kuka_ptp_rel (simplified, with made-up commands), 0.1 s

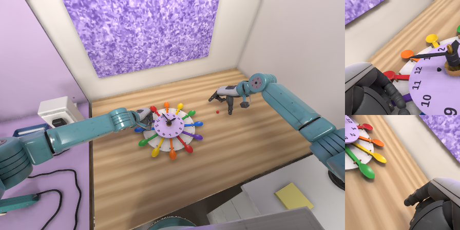R joints 44 41 -34 74 68 -57 -28, 577 -310 55, 2 2 -100, 81 58 3, 70, tips 16 -12 123, 16 104 124, 6 43 78. L joints 64 23 -89 79 32 -39 67, 552 26 6, 0 -24 -97, -96 27 -7, 0, tips 17 -38 106, 19 -56 108, 7 -44 74. Torso joints 329. Base. Head -9 51. Camera 132 -11 579, 62 -10 -77, -15 -99 0

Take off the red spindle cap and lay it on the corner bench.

R: GRIP(71.5)
L: GRIP(8.3)
L: SET_index({index_x -0.2, index_y -1.7, index_z -0.3})
